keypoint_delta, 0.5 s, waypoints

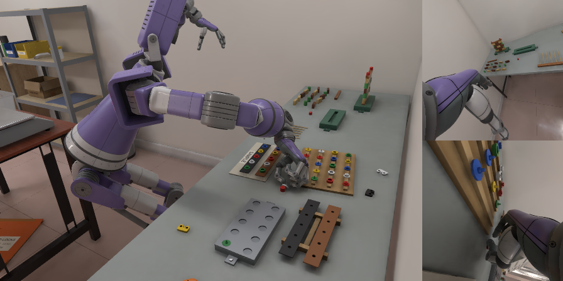R 190 529 769, -50 63 -59, 76 0 -65, 6, tips 17 32 107, 18 63 108, 6 44 74, -10 40 66. L -15 232 1539, 0 100 0, -99 0 -13, 96, tips 15 12 123, 21 -106 124, 4 -106 125, -13 -107 122. Camera 541, -3 43 90, 100 6 0

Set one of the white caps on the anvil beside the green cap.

R500500499504500496494500504t500505500i500494500m500500500r500500500 L500500500
